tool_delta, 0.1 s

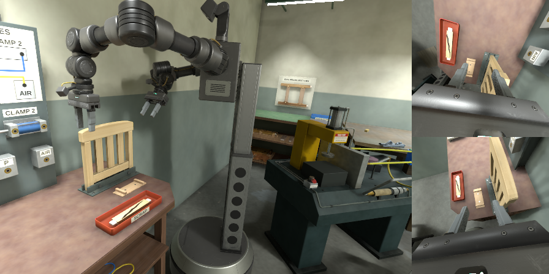R -270 217 1082, -32 73 -60, -88 0 47, 55. L -423 221 791, -1 100 1, -88 -2 47, 55. Base. Camera 543, 2 28 96, 100 -7 0

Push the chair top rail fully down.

R499490496501500500500 L505491499501500500500 B500500500
